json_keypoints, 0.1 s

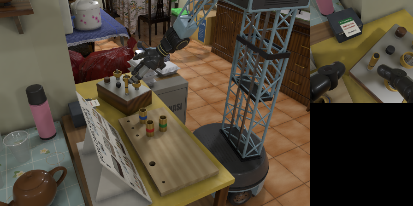R 661 140 1021, 67 -26 -70, -34 -94 3, 52, tips 0 -39 176, 30 125 157, 0 36 178, -30 125 157. Camera 828 1239 1595, -20 -81 -55, -97 24 -1
{"arm": {"points": [580.8, 171.6, 1105.1, 672.9, 173.9, 1020.2, 648.8, 106.3, 1022.5], "thumb": [0.0, -38.6, 176.0], "index": [30.3, 124.6, 157.0], "middle": [0.0, 36.5, 178.0], "ring": [-30.3, 124.9, 156.7]}}

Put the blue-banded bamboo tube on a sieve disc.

{"arm": {"points": [564.0, 204.5, 1090.8, 656.1, 222.7, 1007.9, 642.8, 152.3, 1008.7], "thumb": [0.0, -38.3, 175.9], "index": [30.3, 124.9, 157.4], "middle": [0.0, 36.1, 177.9]}}
